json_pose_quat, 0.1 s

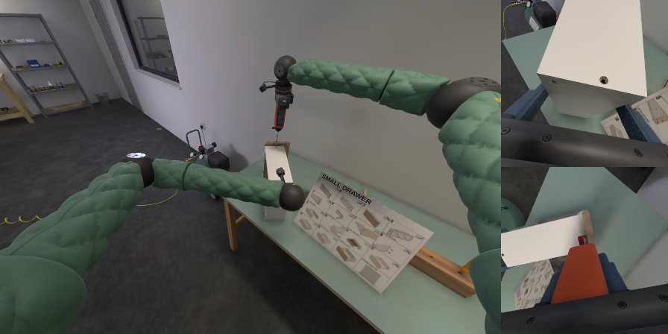R 919 -140 469, 6 0 -100, 100 0 6, 42. L 679 -131 245, 75 0 -66, 0 -100 0, 100. Base. Camera 148 -3 803, 78 0 -62, 0 -100 0
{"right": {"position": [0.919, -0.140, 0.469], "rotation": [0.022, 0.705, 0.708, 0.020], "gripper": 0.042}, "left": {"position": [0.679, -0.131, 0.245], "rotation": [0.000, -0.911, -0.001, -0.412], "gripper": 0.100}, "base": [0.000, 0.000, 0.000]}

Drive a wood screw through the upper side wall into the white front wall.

{"right": {"position": [0.920, -0.139, 0.453], "rotation": [0.021, 0.706, 0.707, 0.022], "gripper": 0.032}, "left": {"position": [0.679, -0.131, 0.246], "rotation": [0.001, -0.911, -0.001, -0.412], "gripper": 0.090}}
